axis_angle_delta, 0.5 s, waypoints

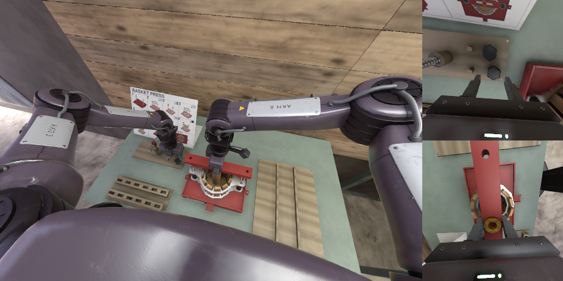R 398 65 234, 0 0 -100, -100 0 0, 40. L 469 314 66, 0 0 -100, 1 -100 0, 54. Base. Camera 127 21 795, 56 15 -82, 26 -97 0

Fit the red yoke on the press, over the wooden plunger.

right position: 0.1 0.1 -0.4; rotation: -0.03 0.21 0.98 0.5; gripper: 0.0
left position: 0.0 -0.1 0.0
base: 0.0 0.0 0.0
